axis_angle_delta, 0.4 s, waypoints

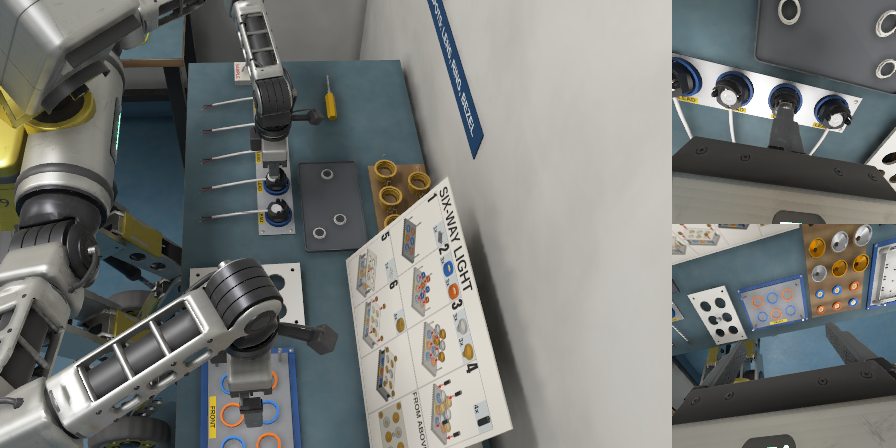R 301 -390 311, 0 0 -100, 0 -100 0, 110. L 357 140 58, 0 0 -100, -1 -100 0, 0. Base. Camera 318 -680 1081, 12 55 -83, 99 -11 7

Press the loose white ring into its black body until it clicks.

right position: 0.0 0.0 0.0
left position: 0.1 0.0 -0.8; rotation: -0.07 -0.15 -0.99 0.8
base: -0.1 0.0 0.0
